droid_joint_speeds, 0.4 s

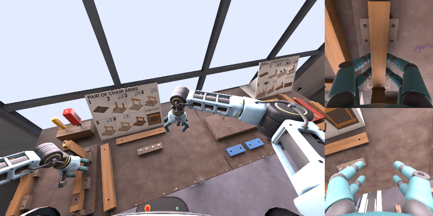R joints 76 27 -92 93 -103 83 -24, 463 -68 172, 0 0 -100, 2 -100 0, 64, tips 19 -40 131, 19 40 131, -19 41 131, -19 -40 131. L joints 82 94 -128 117 -114 50 139, 280 414 57, 1 -1 -100, -29 96 -1, 21, tips 19 18 130, 19 -19 131, -19 -19 131, -19 18 130. Torso joints 809. Base. Head 0 49. Camera 130 2 707, 66 0 -75, 0 -100 0

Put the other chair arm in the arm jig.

[0.00, 0.00, 0.00, 0.01, 0.00, 0.00, 0.00, 0.42, 0.000, 0.000, 0.000, 0.000, 0.000, 0.000, 0.000, 0.000, 0.000, 0.000, 0.000, 0.000, -0.03, -0.03, -0.01, -0.02, -0.02, -0.04, 0.03, 0.95, 0.000, 0.000, 0.000, 0.000, 0.000, 0.000, 0.000, 0.000, 0.000, 0.000, 0.000, 0.000, 0.000, 0.000, 0.000, 0.000, 0.00, 0.00]
